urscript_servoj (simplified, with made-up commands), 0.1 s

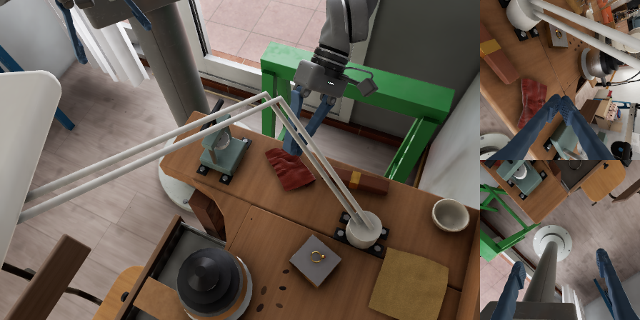R joints 111 33 -74 124 -104 127 -140, 327 -94 241, 0 0 -100, 20 -98 0, 124. L joints 98 57 -104 106 -90 37 42, 619 154 96, 45 -61 -65, -4 -74 67, 0. Camera 952 -9 731, -48 8 -87, 36 93 -11
right: servoj([1.9341, 0.5837, -1.2908, 2.1722, -1.8216, 2.2120, -2.4357])
right: rq_move(0)
left: servoj([1.7031, 0.9924, -1.8214, 1.8468, -1.5722, 0.6510, 0.7332])
left: rq_move(255)

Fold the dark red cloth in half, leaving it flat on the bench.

left: servoj([1.7845, 0.9393, -1.9031, 1.8884, -1.8054, 0.7226, 0.9027])
left: rq_move(173)
